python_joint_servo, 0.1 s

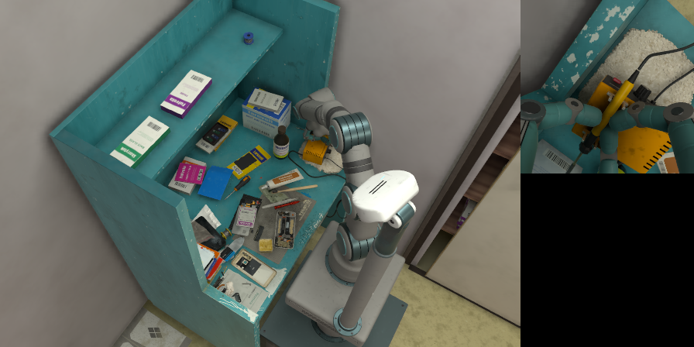R joints 42 13 29 92 -12 39 -133, 367 -455 74, 0 -18 -98, -18 97 -17, 8, tips 0 -18 160, 9 8 158, -9 8 158. Camera -73 701 1677, 29 -46 -84, -85 -53 -1
arm.servo_j([0.737, 0.222, 0.515, 1.609, -0.211, 0.688, -2.327])
arm.gripper.move(0.008)
arm.move_thumb(0.000, -0.018, 0.160)
arm.move_index(0.009, 0.008, 0.158)
arm.move_middle(-0.009, 0.008, 0.158)

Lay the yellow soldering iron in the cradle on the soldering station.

arm.servo_j([0.737, 0.219, 0.514, 1.610, -0.210, 0.690, -2.329])
arm.gripper.move(0.011)
arm.move_thumb(0.000, -0.020, 0.160)
arm.move_index(0.011, 0.009, 0.158)
arm.move_middle(-0.011, 0.009, 0.158)
